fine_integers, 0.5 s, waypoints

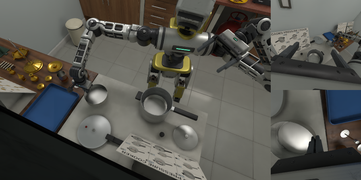R 311 -559 81, 0 -1 -100, -21 -98 1, 3. L 286 71 498, 54 -72 -43, -80 -61 3, 110. Base. Camera 744 -163 941, -50 -7 -86, -17 99 2
31068,-55883,8055,31178,-3275,-40,327,28644,7127,49771,20776,-10054,12847,11000,0,0,0

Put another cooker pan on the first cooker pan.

31406,-48416,17259,31354,-2200,-54,0,28635,7154,49770,20774,-10053,12848,11000,0,-1,0
